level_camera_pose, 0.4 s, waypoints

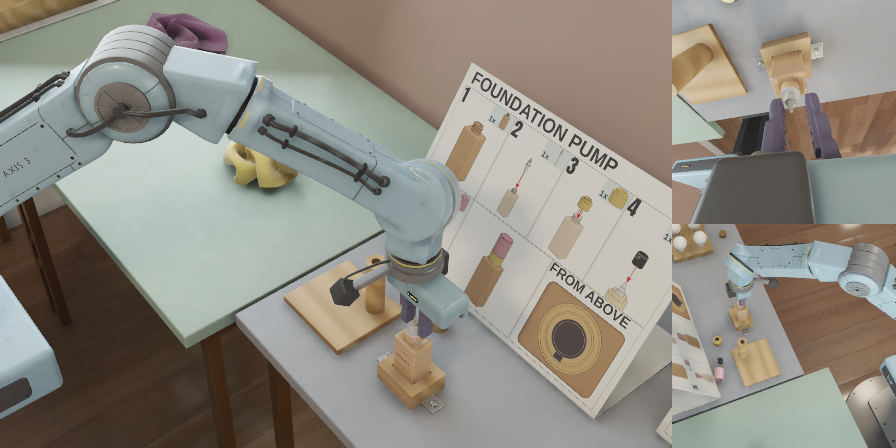R 83 872 765, 1 100 0, 60 -1 -80, 21. Camera 1001, -1 68 73, 100 1 0
R521718441501600500560499420021

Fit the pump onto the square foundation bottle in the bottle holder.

R522714444501600500563499422040
